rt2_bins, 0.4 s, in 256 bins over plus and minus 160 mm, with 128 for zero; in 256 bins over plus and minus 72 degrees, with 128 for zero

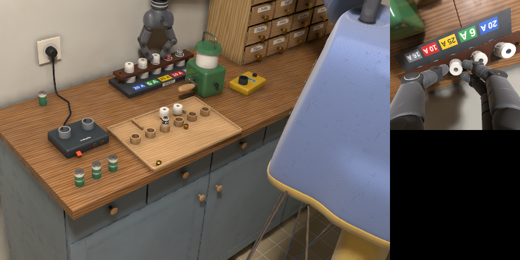R 797 -169 959, 0 1 -100, 62 78 1, 28, tips 0 -26 176, 15 24 178, -15 24 178. Camera -201 1221 1817, 41 -71 -57, -83 -55 9

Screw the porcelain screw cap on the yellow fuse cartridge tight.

0 130 128 128 127 128 202 206 128 127 128 128 129 128 128 130 128
